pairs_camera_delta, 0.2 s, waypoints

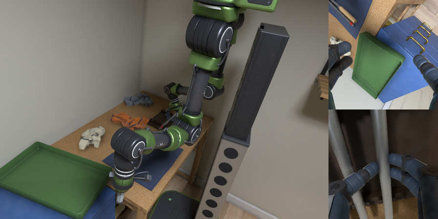R 48 66 1610, -24 78 58, -83 -48 30, 11, tips 0 -13 145, 12 15 147, -12 15 146. L -144 257 765, -18 45 87, -9 88 -47, 89, tips 0 53 146, 12 -53 147, -12 -53 147. Base. Camera 939, 13 -84 -52

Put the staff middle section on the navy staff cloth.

R: position x=+2 y=-18 z=-14 rotation rx=+0.1 ry=+0.0 rz=+0.1 grip=-11 thumb thumb_x=+0 thumb_y=+13 thumb_z=-5 index index_x=+0 index_y=-11 index_z=-4 middle middle_x=+0 middle_y=-11 middle_z=-4 | L: position x=+0 y=+0 z=+0 grip=+1 thumb thumb_x=+0 thumb_y=+0 thumb_z=+0 index index_x=+0 index_y=+0 index_z=+0 middle middle_x=+0 middle_y=+0 middle_z=+0 | base forward=+0 left=+0 turn_left=+0.0
